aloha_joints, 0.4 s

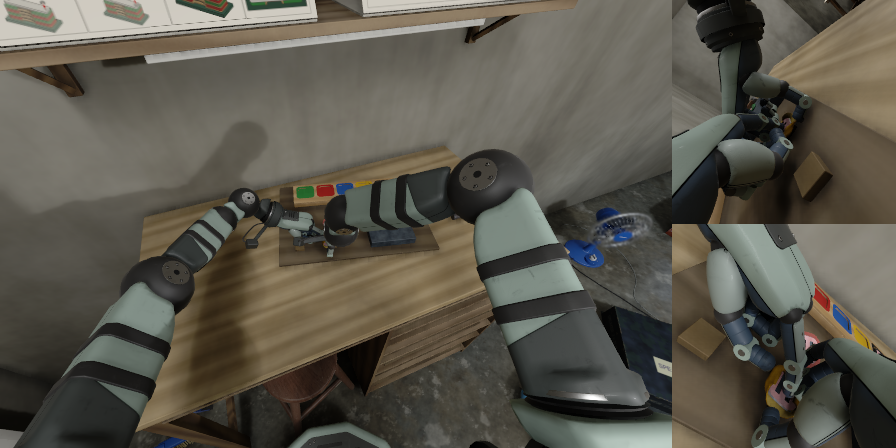R joints 110 7 47 89 46 16 4, 579 -56 5, 1 10 -100, 98 -17 -1, 20, tips 14 17 90, 14 62 91, 5 36 59, -8 34 53. L joints 83 4 39 27 -35 -62 -71, 597 -7 7, -1 -31 -95, 10 95 -30, 0, tips 27 -65 79, 25 -93 102, 5 -34 54, -8 -32 49. Torso joints 679. Base. Head -8 48. Camera 129 -9 591, 66 -9 -74, -14 -99 0
[1.448, 0.067, 0.673, 0.473, -0.606, -1.074, -1.246, 0.00, 0.027, -0.065, 0.079, 0.025, -0.093, 0.102, 0.005, -0.034, 0.054, -0.008, -0.032, 0.049, 1.917, 0.118, 0.817, 1.554, 0.804, 0.283, 0.071, 0.24, 0.014, 0.017, 0.090, 0.014, 0.062, 0.091, 0.005, 0.036, 0.059, -0.008, 0.034, 0.053, 0.679, 0.000, 0.000, 0.000, -0.139, 0.837]

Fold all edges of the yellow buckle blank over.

[1.433, 0.036, 0.631, 0.447, -0.568, -1.070, -1.261, 0.00, 0.027, -0.065, 0.080, 0.022, -0.066, 0.106, 0.005, -0.034, 0.055, -0.008, -0.032, 0.049, 1.927, 0.120, 0.821, 1.540, 0.808, 0.254, 0.059, 0.06, 0.014, 0.025, 0.088, 0.015, 0.055, 0.089, 0.005, 0.036, 0.055, -0.008, 0.034, 0.050, 0.678, 0.000, 0.000, 0.000, -0.139, 0.837]
